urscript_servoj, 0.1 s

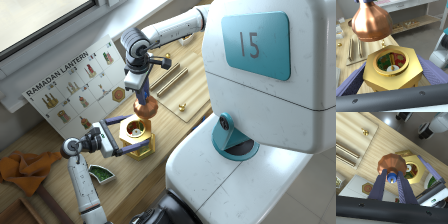R joints 105 16 -90 94 -75 94 -129, 420 -20 273, 0 0 -100, -47 88 0, 28. L joints 22 25 -20 94 -85 90 -71, 401 45 134, -19 -89 -42, -98 21 0, 119. Torso joints 385. Base. Camera 18 248 978, 37 -35 -86, -69 -72 0
servoj([1.8347, 0.2814, -1.5652, 1.6430, -1.3114, 1.6354, -2.2571]) # right
rq_move(200) # right
servoj([0.3842, 0.4371, -0.3412, 1.6465, -1.4810, 1.5688, -1.2477]) # left
rq_move(17) # left
set_torso([0.385])
set_base([0.000, 0.000, 0.0000])

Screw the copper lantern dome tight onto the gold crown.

servoj([1.8355, 0.1492, -1.5343, 1.5642, -1.3065, 1.6457, -2.3489]) # right
rq_move(254) # right
servoj([0.3796, 0.4350, -0.3436, 1.6391, -1.4866, 1.5663, -1.2581]) # left
rq_move(37) # left
